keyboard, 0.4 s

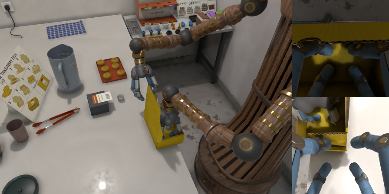R -4 931 972, 17 82 -55, -87 39 32, 57, tips 0 -37 178, 40 0 179, 0 40 179, -40 0 179. L 105 1068 830, -3 100 -5, 88 1 -48, 46, tips 0 32 175, 31 0 174, 0 -33 176, -38 0 178. Base. Camera 1836, 0 69 72, 100 0 0

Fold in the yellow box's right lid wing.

R> d5 r1 s30 q2 j2 x37 thumb 0 18 -7 index -24 0 -11 middle 0 -22 -10 ring 23 0 -11 L> z14
